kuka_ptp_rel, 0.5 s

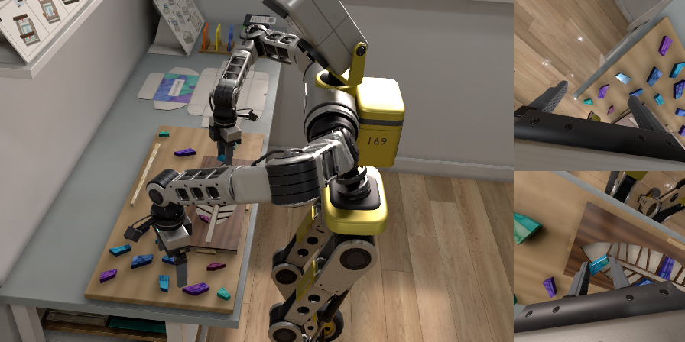R joints 78 48 -98 127 74 -82 46, 325 -153 82, 0 0 -100, -57 82 0, 35. L joints -32 119 15 109 -72 65 -123, 386 379 172, 0 1 -100, 50 -87 -1, 110. Torso joints 429. Base. Camera 180 1257 1097, 3 -80 -60, -100 -6 3

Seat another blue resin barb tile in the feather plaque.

R: PTP_REL {A1 2.04, A2 -7.69, A3 -4.89, A4 1.52, A5 -1.44, A6 1.61, A7 -32.69}
R: GRIP(32.5)
